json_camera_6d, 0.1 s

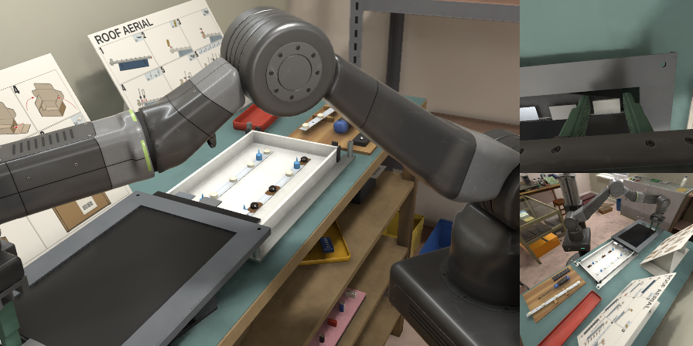R -324 200 716, 3 89 45, -87 -20 45, 42. Base. Camera 549, -4 -88 -47
{"arm": {"position": [-0.324, 0.200, 0.716], "rotation": [-0.496, 0.405, -0.768, -0.868, -0.202, 0.454], "gripper": 0.042}, "base": [0.000, 0.000, 0.000]}

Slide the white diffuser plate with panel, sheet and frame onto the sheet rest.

{"arm": {"position": [-0.325, 0.192, 0.712], "rotation": [-0.497, 0.404, -0.768, -0.867, -0.203, 0.454], "gripper": 0.049}, "base": [0.000, 0.000, 0.000]}
